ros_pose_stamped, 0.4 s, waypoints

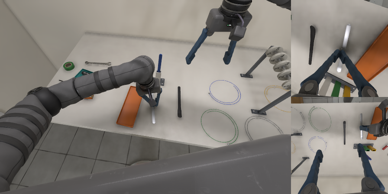R 419 -305 280, 0 0 -100, 19 98 0, 124. L 416 -121 30, -3 -24 -97, 15 96 -24, 0. Camera 89 -13 613, 54 -10 -84, -18 -98 0
right_pose: {position: {x: 0.4187, y: -0.3053, z: 0.2804}, orientation: {x: 0.095, y: 0.996, z: 0.000, w: 0.000}}
right_gripper: {position: 0.1240}
left_pose: {position: {x: 0.4163, y: -0.1206, z: 0.0304}, orientation: {x: -0.075, y: -0.990, z: 0.121, w: 0.008}}
left_gripper: {position: 0.0000}

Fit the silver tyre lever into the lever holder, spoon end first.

left_pose: {position: {x: 0.4125, y: -0.1199, z: 0.0132}, orientation: {x: -0.073, y: -0.990, z: 0.119, w: 0.006}}
left_gripper: {position: 0.0009}
